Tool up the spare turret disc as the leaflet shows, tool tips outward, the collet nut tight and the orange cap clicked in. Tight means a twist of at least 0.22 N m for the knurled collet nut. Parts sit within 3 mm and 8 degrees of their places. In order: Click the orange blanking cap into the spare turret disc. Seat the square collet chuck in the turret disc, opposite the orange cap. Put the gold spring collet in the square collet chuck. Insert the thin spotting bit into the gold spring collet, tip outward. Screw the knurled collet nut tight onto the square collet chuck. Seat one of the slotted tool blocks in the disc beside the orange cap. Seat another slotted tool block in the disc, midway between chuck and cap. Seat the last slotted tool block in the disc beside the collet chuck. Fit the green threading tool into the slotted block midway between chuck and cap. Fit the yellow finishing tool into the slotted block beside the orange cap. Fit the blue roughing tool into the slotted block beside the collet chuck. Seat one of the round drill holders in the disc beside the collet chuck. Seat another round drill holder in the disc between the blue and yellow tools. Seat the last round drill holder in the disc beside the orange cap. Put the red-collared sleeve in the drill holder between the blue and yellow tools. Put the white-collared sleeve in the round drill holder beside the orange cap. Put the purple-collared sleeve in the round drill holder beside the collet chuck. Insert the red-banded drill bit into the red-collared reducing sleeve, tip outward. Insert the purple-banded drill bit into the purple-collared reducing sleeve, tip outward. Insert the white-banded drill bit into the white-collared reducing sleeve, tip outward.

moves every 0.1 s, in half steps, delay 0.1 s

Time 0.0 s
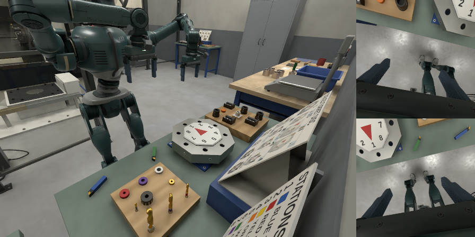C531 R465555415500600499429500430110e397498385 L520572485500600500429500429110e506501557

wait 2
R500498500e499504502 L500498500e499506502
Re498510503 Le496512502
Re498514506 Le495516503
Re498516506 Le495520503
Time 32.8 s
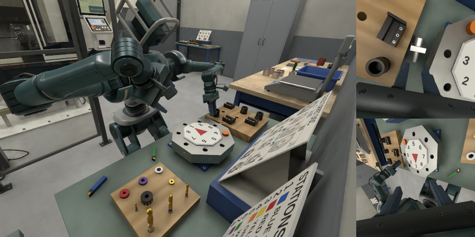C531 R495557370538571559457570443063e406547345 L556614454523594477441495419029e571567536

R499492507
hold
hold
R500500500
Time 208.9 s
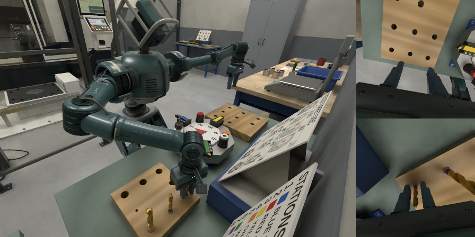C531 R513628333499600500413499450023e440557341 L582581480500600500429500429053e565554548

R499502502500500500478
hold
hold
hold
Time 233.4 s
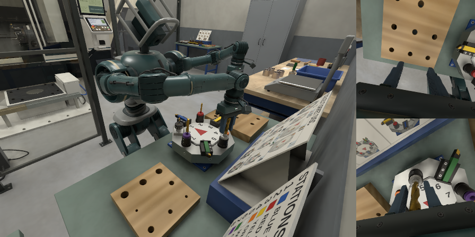C531 R555599389500600499413499451041e484544365 L582581480500600500429500429053e565554548

hold
hold
hold
hold
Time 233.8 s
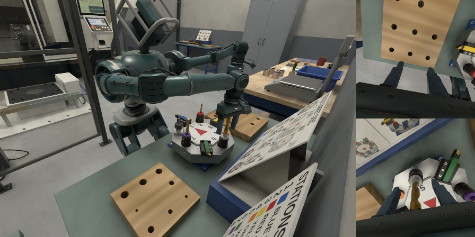C531 R555599389500600499413499451070e484544365 L582581480500600500429500429053e565554548

hold
R500490500
R500472500
R500448500
R500428500
R497422500500498500500
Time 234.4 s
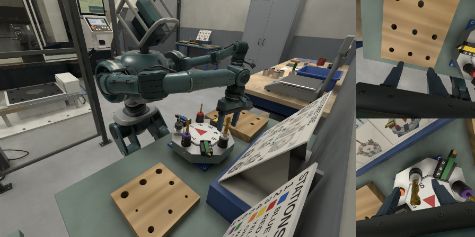C531 R555593389500600499413499451070e484542366 L582581480500600500429500429053e565554548

R494424501
R470436502500486497500e472464490
R438452501501470493500e440470460
R408468500500456490500
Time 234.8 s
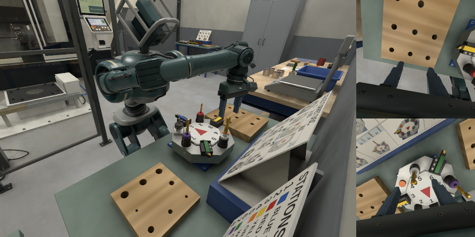C531 R552577389501600498415500447070e481534366 L582581480500600500429500429053e565554548

R390482499499448489500
R385488500497444490500
R382488500496442489500
R381490502494442488500
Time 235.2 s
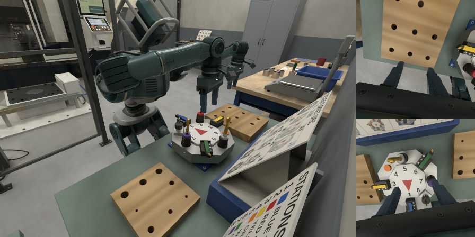C531 R530572389510599499440506420070e462533353 L582581480500600500429499429053e565554548

R381490502493442489500e389514465
R383490502492442491500
R386490501490444490500
R396494502492452491500
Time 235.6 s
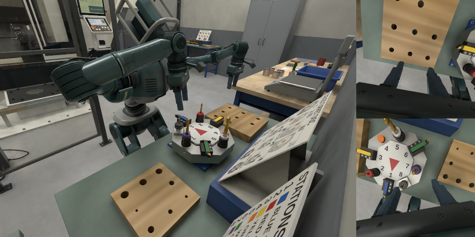C531 R502569389521598500485504401070e432538343 L582581480500600500429499429053e565554548

R415498501494464495500
R438502501497478498500
R459506500498490499500
R477510500
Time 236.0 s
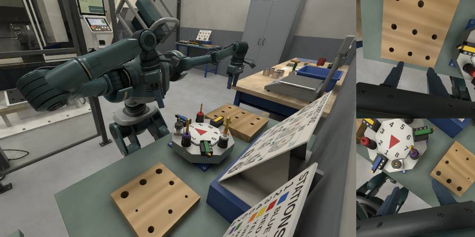C531 R486569389526597501508499400070e418543343 L582581480500600500429499429053e565554548

R490510500
R497506500
hold
hold
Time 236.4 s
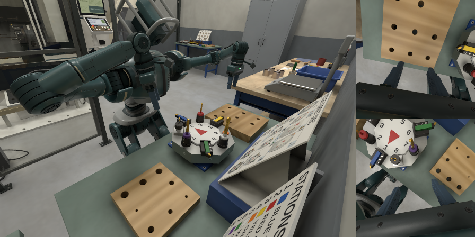C531 R483570389525597501508499400070e416544343 L582581480500600500429500429053e565554548

hold
hold
hold
hold
